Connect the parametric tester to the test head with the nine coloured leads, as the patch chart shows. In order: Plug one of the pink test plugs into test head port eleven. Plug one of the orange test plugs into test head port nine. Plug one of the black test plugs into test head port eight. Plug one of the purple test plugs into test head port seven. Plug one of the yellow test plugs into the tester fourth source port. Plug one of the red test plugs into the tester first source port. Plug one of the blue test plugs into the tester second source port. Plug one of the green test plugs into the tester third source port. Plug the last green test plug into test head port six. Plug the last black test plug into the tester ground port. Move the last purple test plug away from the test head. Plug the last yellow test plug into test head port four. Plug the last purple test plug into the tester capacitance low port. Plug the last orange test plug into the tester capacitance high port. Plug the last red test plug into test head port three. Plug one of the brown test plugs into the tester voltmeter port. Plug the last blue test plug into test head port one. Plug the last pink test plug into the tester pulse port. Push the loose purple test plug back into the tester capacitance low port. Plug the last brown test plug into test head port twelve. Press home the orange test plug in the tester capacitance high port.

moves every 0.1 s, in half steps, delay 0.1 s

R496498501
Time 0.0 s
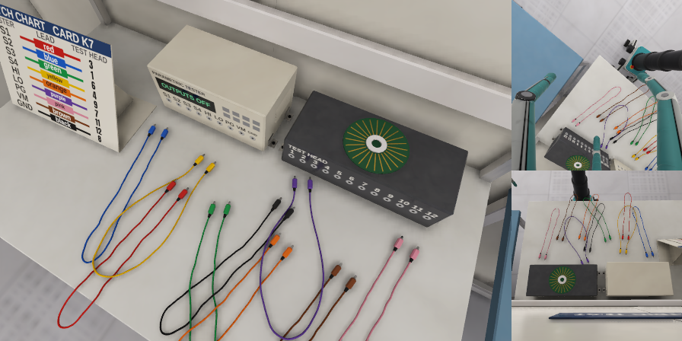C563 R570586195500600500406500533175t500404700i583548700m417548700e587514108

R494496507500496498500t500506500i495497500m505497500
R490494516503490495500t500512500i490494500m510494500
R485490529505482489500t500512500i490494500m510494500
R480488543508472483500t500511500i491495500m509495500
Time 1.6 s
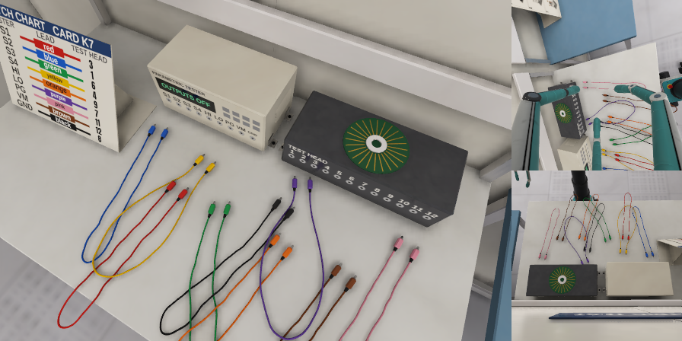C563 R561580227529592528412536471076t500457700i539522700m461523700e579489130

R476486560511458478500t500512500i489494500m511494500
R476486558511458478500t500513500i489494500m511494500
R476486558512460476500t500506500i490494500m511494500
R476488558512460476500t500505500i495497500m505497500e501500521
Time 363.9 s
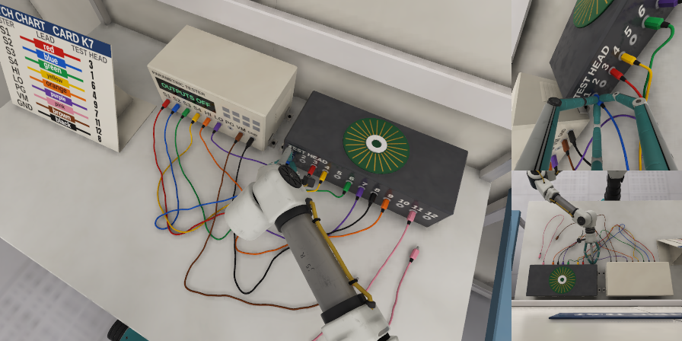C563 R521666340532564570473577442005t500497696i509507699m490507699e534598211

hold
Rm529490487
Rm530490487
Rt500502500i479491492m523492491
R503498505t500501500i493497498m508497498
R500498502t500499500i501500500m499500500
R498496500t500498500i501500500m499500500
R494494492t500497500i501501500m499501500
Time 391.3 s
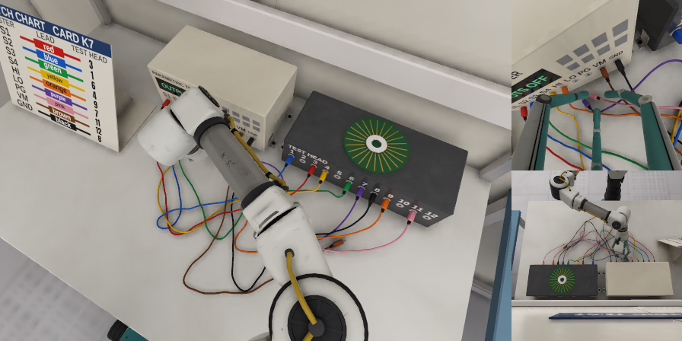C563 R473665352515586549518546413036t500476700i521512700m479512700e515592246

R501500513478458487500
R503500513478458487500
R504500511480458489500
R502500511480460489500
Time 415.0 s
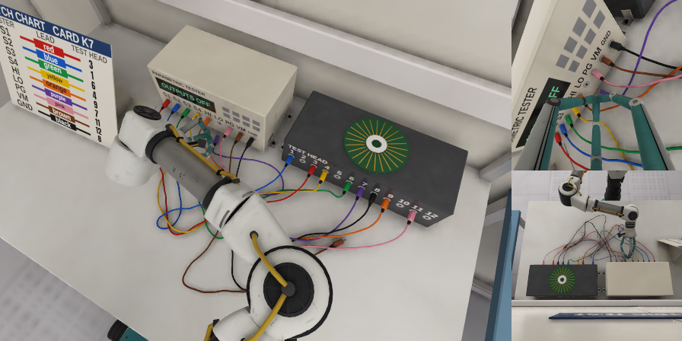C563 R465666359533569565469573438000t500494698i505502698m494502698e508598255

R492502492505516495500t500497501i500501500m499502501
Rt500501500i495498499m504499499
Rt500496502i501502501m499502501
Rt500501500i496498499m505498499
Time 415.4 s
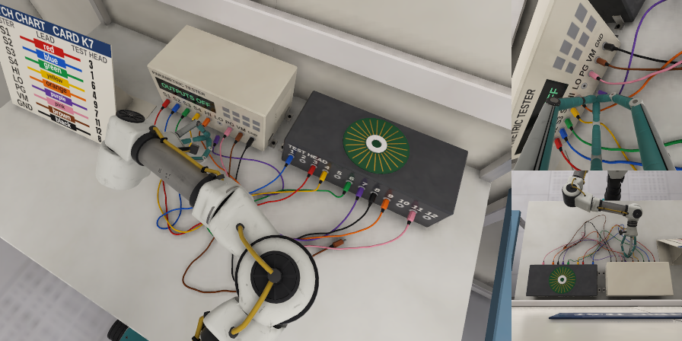C563 R465666358540566563466575444001t500493698i505503699m494503699e505598258

Rt500499501i502502501m499502501
Rt500496500i506503500m495503500
R502496500495496503500t500491501i509506501m491506501
R505494503490494506500i507504500
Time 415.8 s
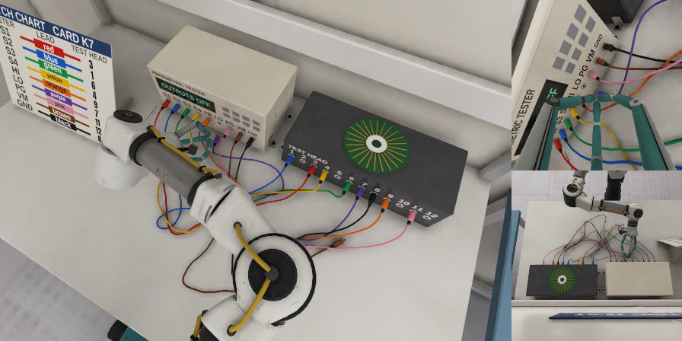C563 R465666357541566563465575444008t500489699i509505699m492505699e504598259

R509492504486490507500t500496500
R509492506486490507500
R509492506486490509500
R509492506486490509500
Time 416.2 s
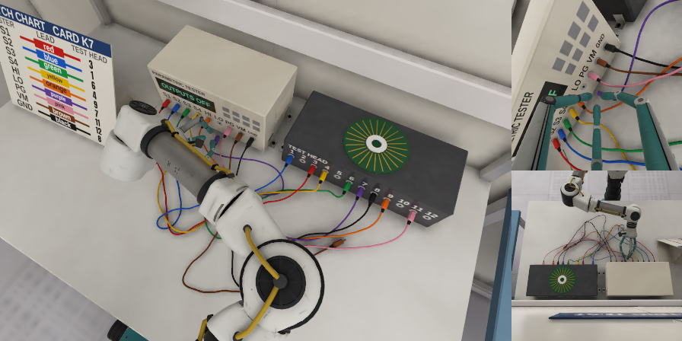C563 R466666358535572560466570437020t500483699i514508699m486508700e506598257

R509492504486490509500
R509492504486488509500
R509492506486490509500
R509492506486490509500
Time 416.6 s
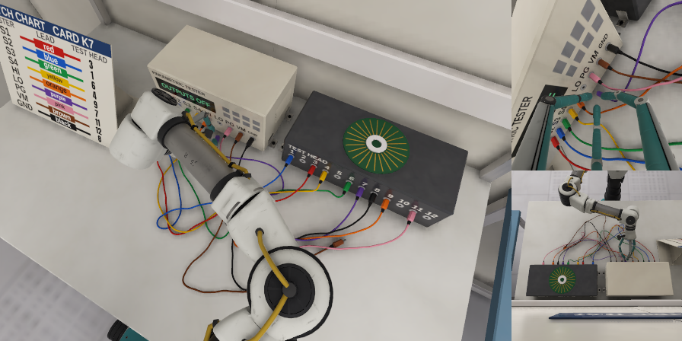C563 R468665359528578556466562430020t500483699i514508699m486508700e509598255

R507492506486490507500
R507494506488490506500
R503496503493494505500
hold
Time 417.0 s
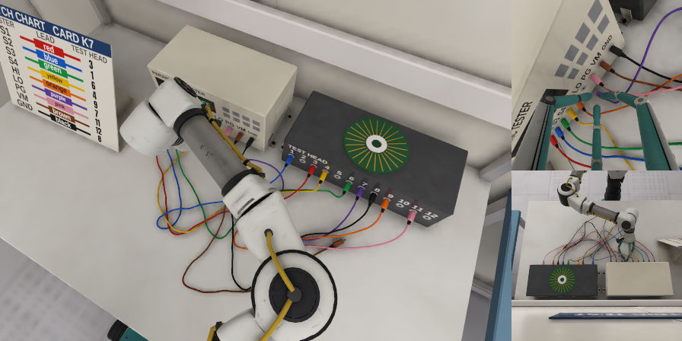C563 R469665360522583551468556423020t500483699i514508699m486508700e509599254

hold
hold
R497510495498506500500t500501500i499500500m502499500
R496524491498510502500t500502499i497498499m504497498
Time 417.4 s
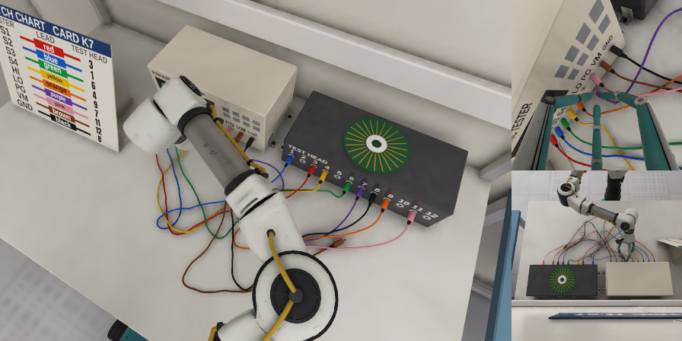C563 R469665360521584550467555423020t500483699i514508699m486508700e510599254

R494534490496512501500t500506498i491495497m509494497
R496536491498510500500t500501500i498499499m502499499
R495534495498506500500t500503500i496498499m505498499
R497534495t500498502i504503502m495503502
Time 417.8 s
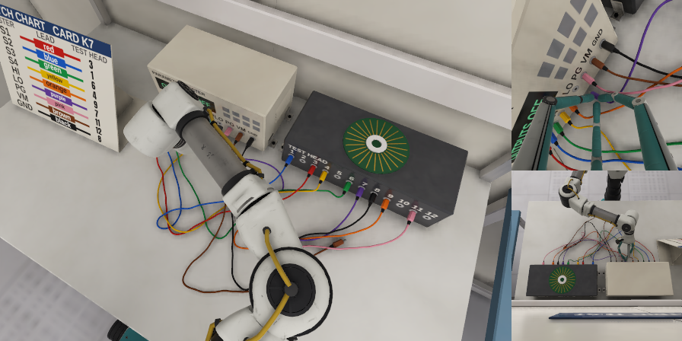C563 R469670358523585548463553424009t500487698i509505698m492505698e509601255

R497532497t500499501
R498530498t500501501i501500502m499500502
R497522497t500505500i497498501m504498501
R497512495t500505500i496497500m505498500
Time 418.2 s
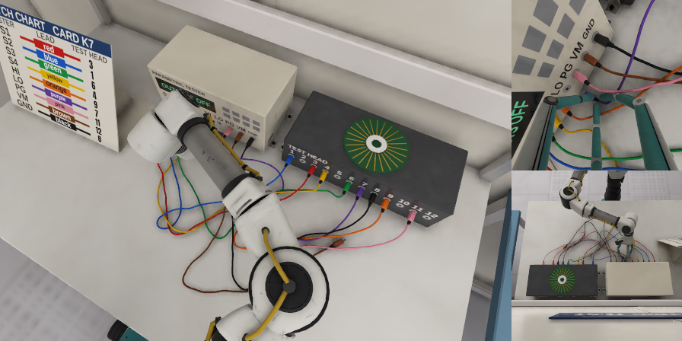C563 R469676358524585547462553424012t500487700i511506700m489505700e509604256

R495506495t500506500i495497500m506498500
Rt500501500i495497500m506498500
Ri495497500
Ri494497499m501500499
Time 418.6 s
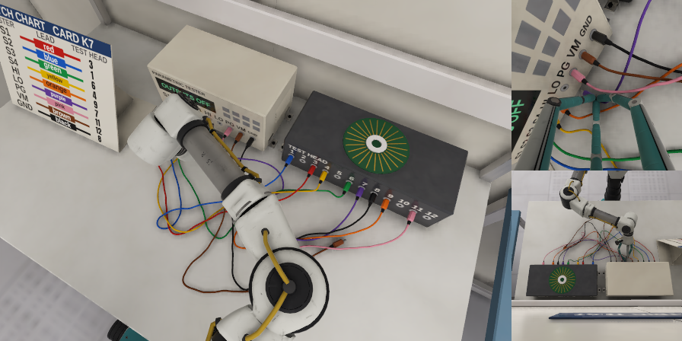C563 R468677357524585548462553424003t500490700i506503700m494502701e509605256

R498504498i493497499m501501499
Rt500504499i496498498m506499498
Rt500508497i491495496m512496496
Rt500510497i490495495m513495496
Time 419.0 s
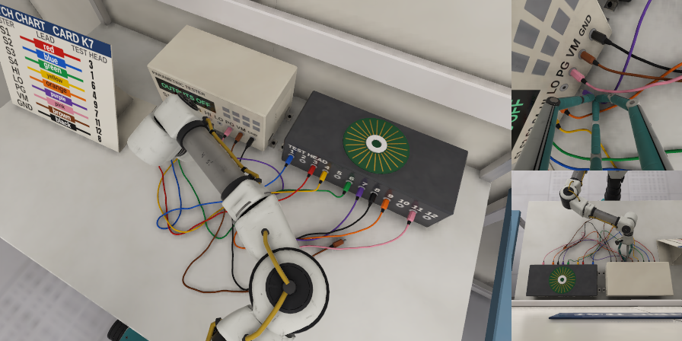C563 R468677357524585548462553424002t500489700i504502700m494501700e509605256

Rt500509497
hold
hold
R498498500500500500500
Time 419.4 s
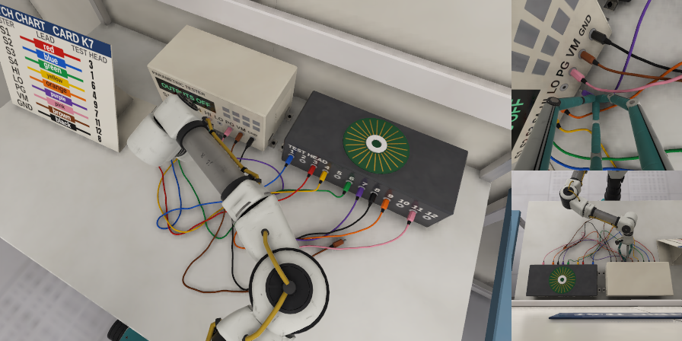C563 R468677357524585548462553424000t500491699i503500699m495501700e509605256

hold
hold
hold
hold
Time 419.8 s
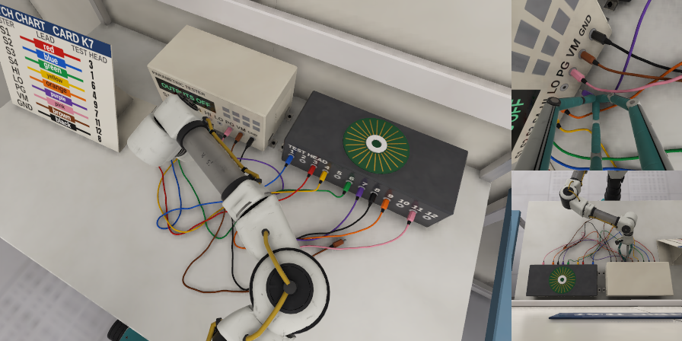C563 R468677357524585548462553424000t500492699i504501700m495501700e509605255

Rt500507498i490495496m512495495
Rt500508497i489495495m513494494
hold
Rm512495495
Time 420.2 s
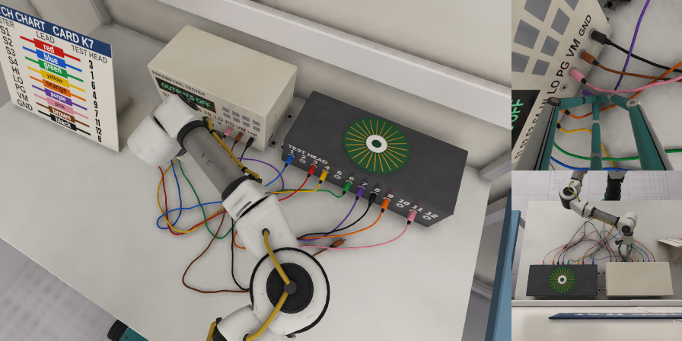C563 R468677357524585548462553424000t500492699i503501699m496501700e509605255

R498500500502500498500t500503498i495498497m506498496
R498502500505498497500t500495500i505504499m496504499
R500502500507496497500t500490501i511508500m490508500
R498500498507496495500i511507501m489508501
R498498498507496495500i508505501m490508501
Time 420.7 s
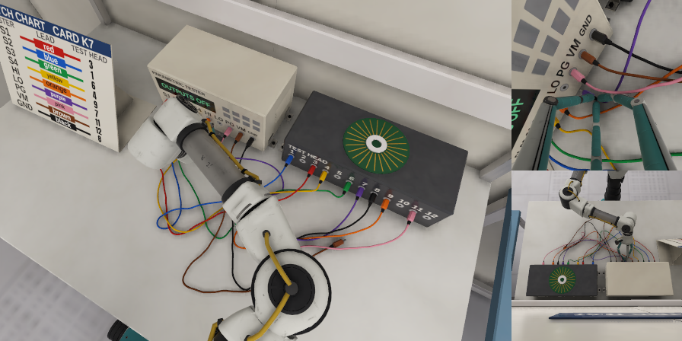C563 R469677357524583550464555425013t500485699i510506699m489505699e509605255

R496498499507496495500m493506500
R498498500507496497500
R498498500507496497500
R498498500507496495500m499503501
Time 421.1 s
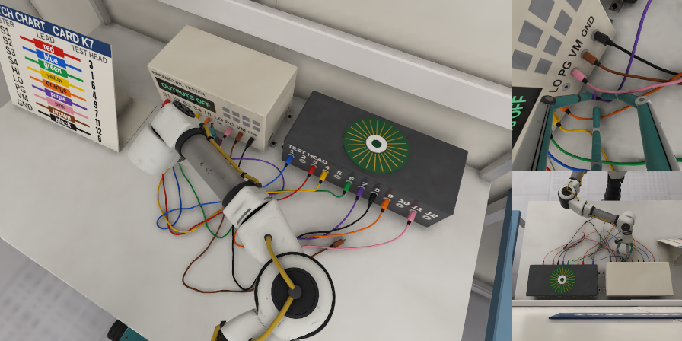C563 R469677358524581554466559427025t500483700i515509699m482510699e510605254

R496496499507496495500
R498496500507496495500m501502501
R498496500507496497500
Rm501501500
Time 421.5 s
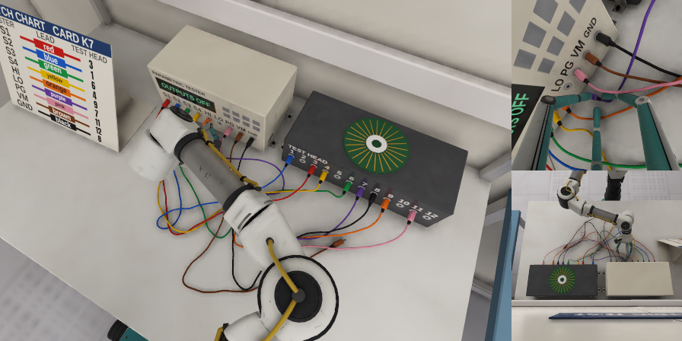C563 R469676358525578557469563428024t500483700i515509699m482510700e511605253

Rm501501500
hold
R496498499500500498500m501500500
hold
hold
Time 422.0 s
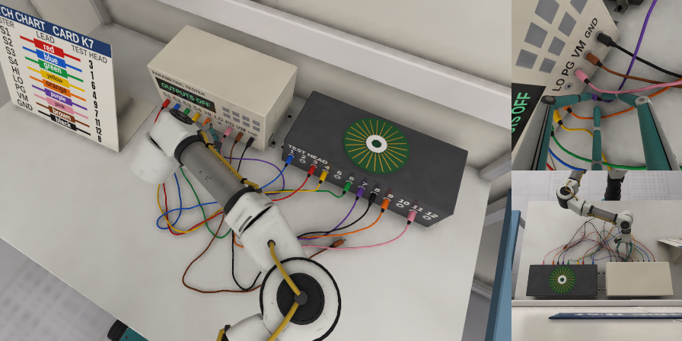C563 R469676358525577559470564429024t500483700i515509699m484510699e512605252

hold
hold
R500498500502498500500m500500501
R500498502502494500500
R501498504502492498500
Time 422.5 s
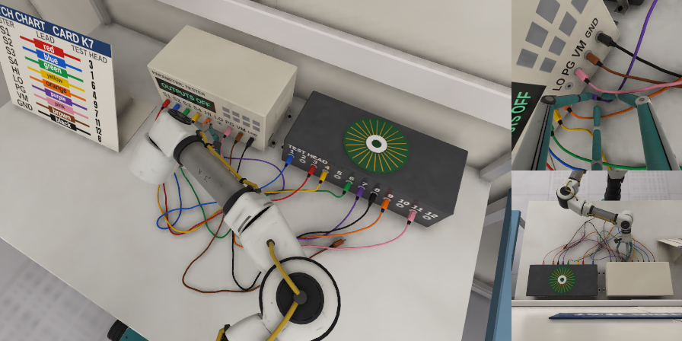C563 R469676358525577559471564429023t500483700i515509699m484509700e512605252

R501498504502492498500
R501498506502492498500
R501498504502492498500
R501498506504490499500m500500499
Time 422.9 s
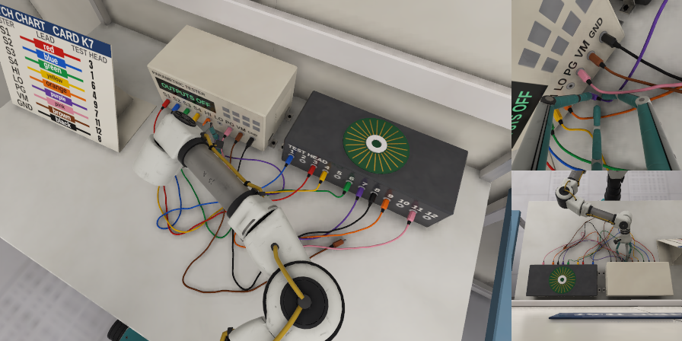C563 R469676359522576561474565429023t500483700i515509699m485509700e513605251

R499498506504490499500
R499498506502490498500
R499498506502492498500m499500500
R501504506
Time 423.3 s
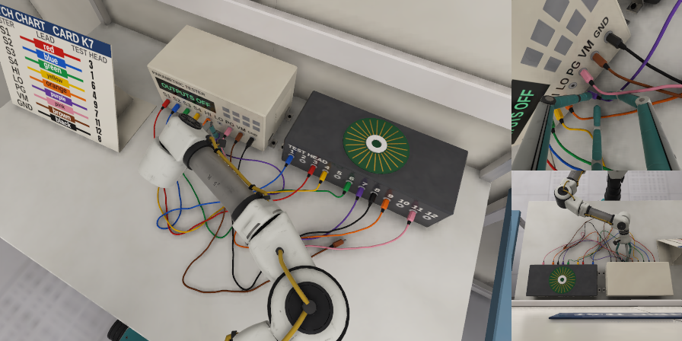C563 R469676360519575564478567429022t500483700i516509699m485509699e514606250

R503508507502496500500
R501508506m498500500
hold
hold
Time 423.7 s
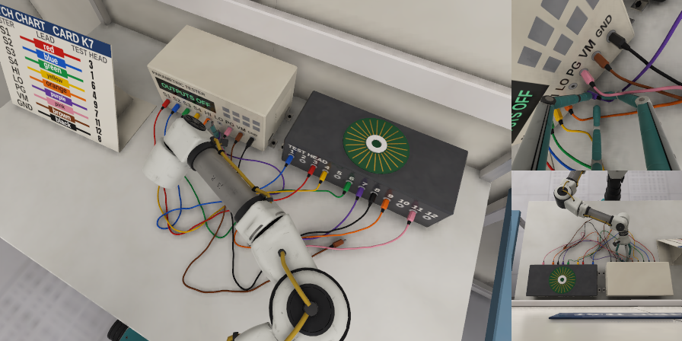C563 R470677361518574565480567429022t500483700i515508699m485508699e515607249

Ri501501501m498501501
hold
Ri501502501
Rt500505500i496499501m503499501
R500502500
R502502498t500506500i496499501m504499501
R502502498t500505500i495498500m504498500
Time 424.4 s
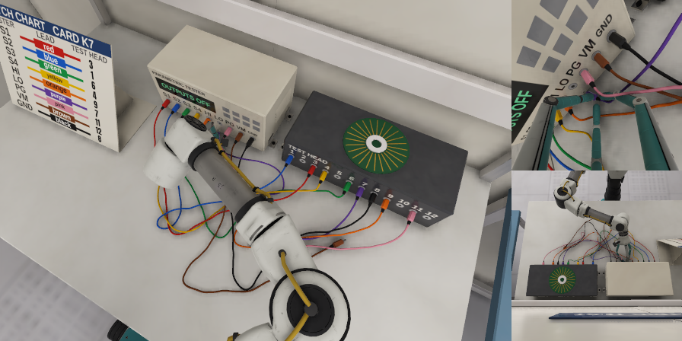C563 R470677362518574565480567429014t500487700i512506700m488506699e515607249

R503504497t500505500i495498500m504498500
R502504498t500500499i495497500m505498500
R502504498t500500499i499500499m504498500
Rm501500500
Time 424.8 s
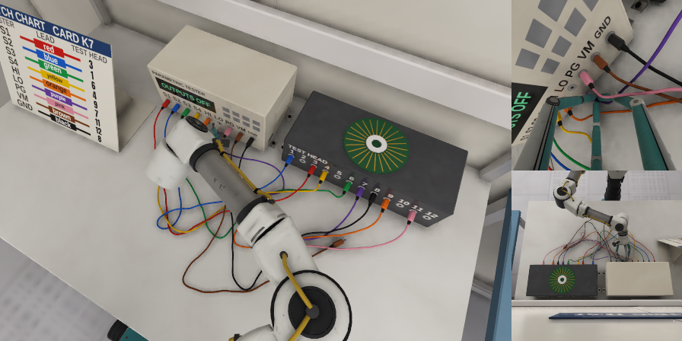C563 R470677361518574565480567429007t500489700i508504700m492504700e515607249

Rt500506499i493497498m505498498
Rt500509497i489494496m509496496
hold
Rt500508498
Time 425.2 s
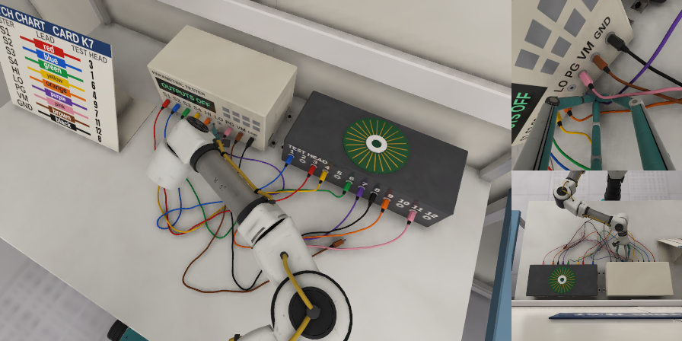C563 R471677361518574565480567429002t500491699i505501698m492503699e516608248

R500504500
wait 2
R498504498498504500500
R497504497498506500500
R495504495498510500500
R493502494498510500500
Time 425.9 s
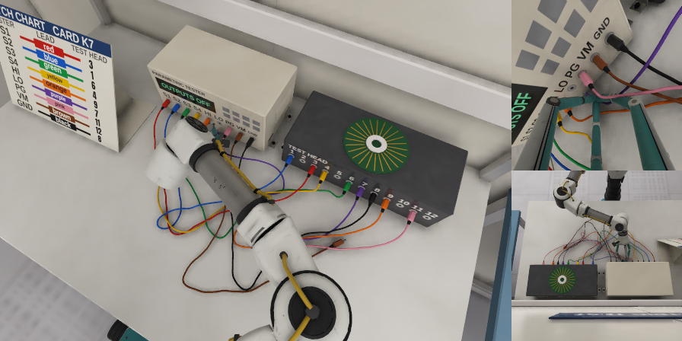C563 R470677361518574565479567429002t500491699i505501698m492503699e515607249

R493502494498512500500
R493502494498510500500
R492502492500510500500
R492500492500510500500t500507497i492498497m508497497
